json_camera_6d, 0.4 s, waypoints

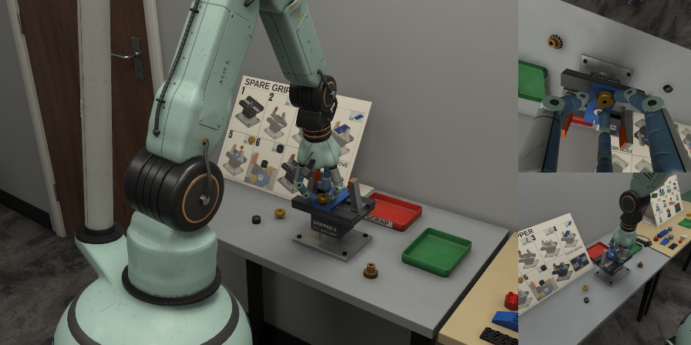R 142 46 1325, 14 82 55, -63 -36 69, 32, tips 0 -24 146, 21 12 147, -20 12 146. Base. Camera 1562, -3 -90 -44
{"arm": {"position": [0.142, 0.046, 1.325], "rotation": [-0.766, 0.443, -0.465, -0.627, -0.358, 0.692], "gripper": 0.032, "thumb": [0.000, -0.024, 0.146], "index": [0.021, 0.012, 0.147], "middle": [-0.020, 0.012, 0.146]}, "base": [0.000, 0.000, 0.000]}

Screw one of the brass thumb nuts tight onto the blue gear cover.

{"arm": {"position": [0.142, 0.051, 1.328], "rotation": [-0.157, 0.572, -0.805, -0.977, 0.029, 0.211], "gripper": 0.032, "thumb": [0.000, -0.024, 0.146], "index": [0.020, 0.012, 0.147], "middle": [-0.021, 0.012, 0.146]}, "base": [0.000, 0.000, 0.000]}
